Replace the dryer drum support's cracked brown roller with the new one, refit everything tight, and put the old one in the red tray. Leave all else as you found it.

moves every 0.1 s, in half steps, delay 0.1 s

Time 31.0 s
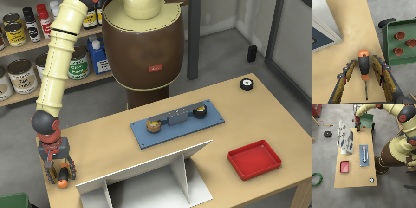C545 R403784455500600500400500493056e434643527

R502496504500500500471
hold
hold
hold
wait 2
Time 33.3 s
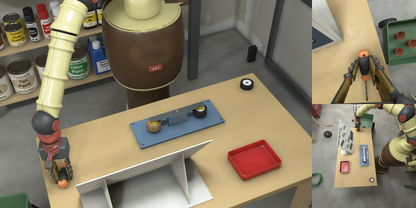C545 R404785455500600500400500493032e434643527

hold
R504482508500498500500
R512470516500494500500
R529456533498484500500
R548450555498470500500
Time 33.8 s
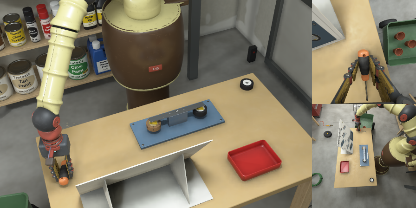C545 R405781457500600500400500491032e434640528

R562448572496448498500
R570452582494428496500
R573458584492416492500
R570460582490412490500
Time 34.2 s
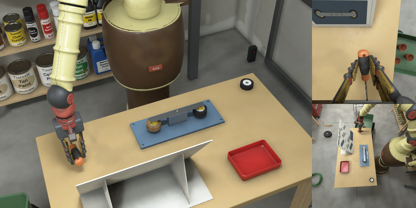C545 R417772471502600495412499453032e440623536

R568460578492412486500
R566462578494412484500
R566462574494414484500
R566464574495416482500
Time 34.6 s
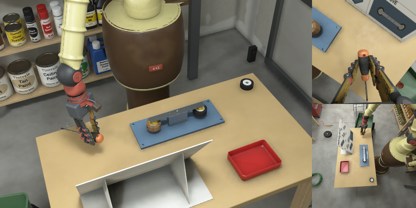C545 R430765487515599493455500410032e443610547

R564464572497418482500
R560464570501418482500
R560466568504422484500
R558466564504424484500
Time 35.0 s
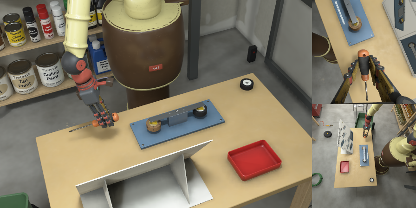C545 R443758501527596503511500401032e445604553

R558466564506426486500
R558466560508426486500
R556468560510428488500
R556470558512432490500
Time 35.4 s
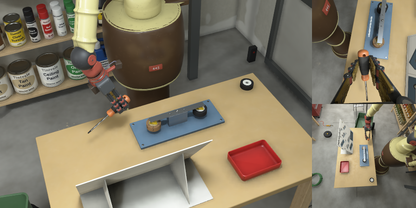C545 R454752514530593522559500419032e451600555

R554468556512434492500
R552470556512436492500
R552470554512436494500
R550472553512438496500
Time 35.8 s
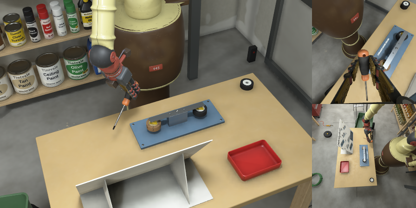C545 R464747526521589540588500453032e459598555

R550472553514440496500
R550474553514442498500
R548472551512442500500
R548474551512444500500
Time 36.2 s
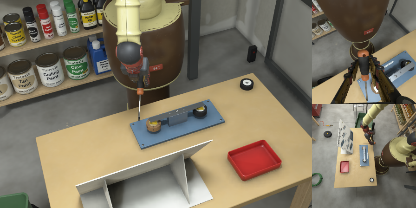C545 R474742536503585553600501494032e471595557

R552480556512448500500
R556492560512452500500
R554516560510462502500
R550544557508476500500
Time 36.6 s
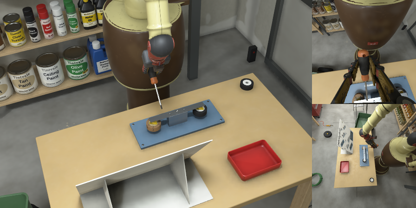C545 R484739547482580557595500530032e485593561

R541568545504488500500
R533576529
R526560507
R522536487
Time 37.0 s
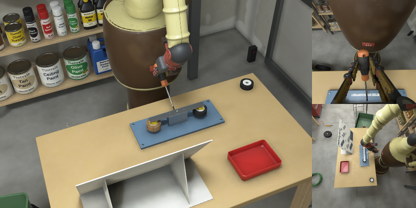C545 R492753555475578558592501538032e495600556

R517504473
R513482468496502496500
R511466466490500494500
R509460466486500494500
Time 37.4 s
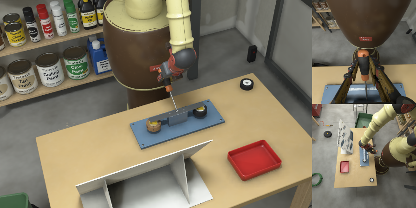C545 R496753550477579556593500537032e498604554

R513458464478500491500
R515460460470500489500
R515462456464500487500
R515464454462500485504
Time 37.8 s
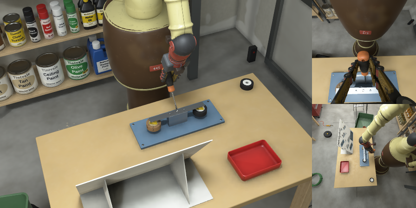C545 R500746542483589542593500538031e495595562

R517466451461500483500
R517472451461500483500
R517478451462500485500
R517482455464500487500
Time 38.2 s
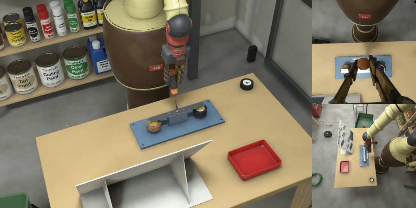C545 R503741532493598518593500538031e490586574

R513484466472500491500
R507488478482500493500
R502492488490500494500
hold
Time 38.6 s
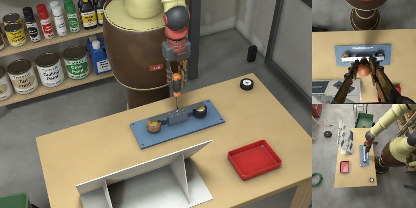C545 R506739526499600501593500538031e488583581

hold
R498496502498500500500
hold
hold
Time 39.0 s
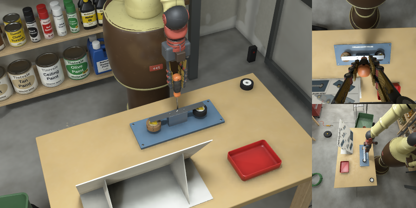C545 R506739525500600500593500538031e488582582

R500496496
R500492492
R502488490
R500484494498502498500
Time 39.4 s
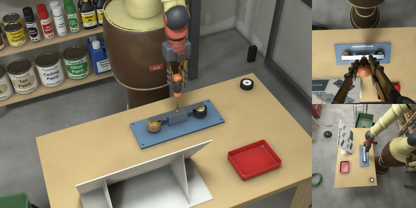C545 R507738524500600500593500538031e488582581

R498474502498512498500
R494466508498526498500
R494462508500552500500
R494466506502576500500
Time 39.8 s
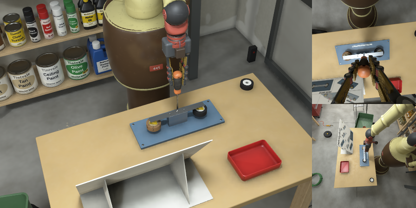C545 R507733524501600499597500526031e487580585

R498466502502588500500
R498468500500592498500
R498474496500592498500
R496484492500592498500
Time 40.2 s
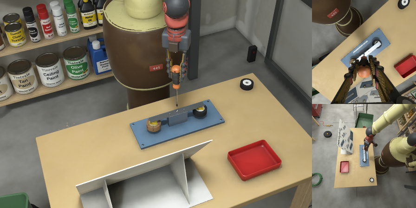C545 R507727525500600499594500465031e485577589

R496492484502590498500
R495498480502588498500
R495500480500576500500
R496500484498560500500
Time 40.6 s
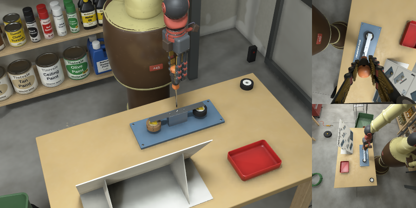C545 R506726521500600500555500417031e485578588

R496498494498534500500
hold
R496496502500502500500
hold
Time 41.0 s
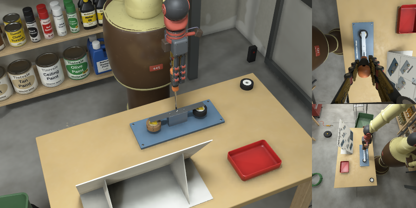C545 R506726519500600499537500407031e485578586

hold
hold
hold
R494496500
hold
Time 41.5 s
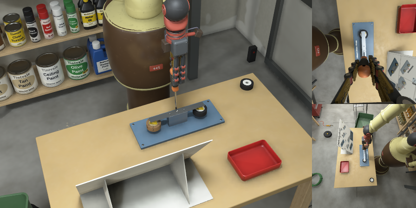C545 R506727519500600500537500407031e485578586

hold
hold
R502504502500500500490
R504508504
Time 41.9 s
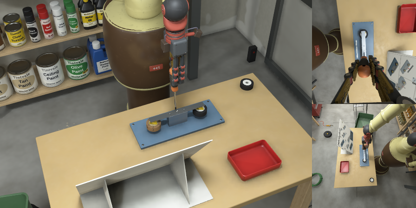C545 R506727519500600500537500407031e485578586

R504510504
R500506502
R498506502
R496506502500498500500
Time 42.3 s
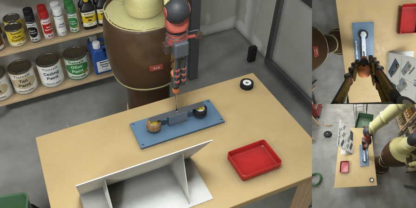C545 R507729519500600500537500407030e486579584

R496506502500486500500
R496508502500470500500
R496508502500438500500
R496508502500408502500
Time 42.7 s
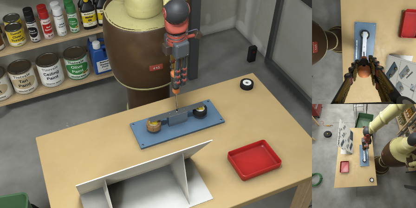C545 R507729519500600500549500413030e486580584

R498508502498392502500
R498508502498388500500
R496508502498388500500
R496508502498388500500
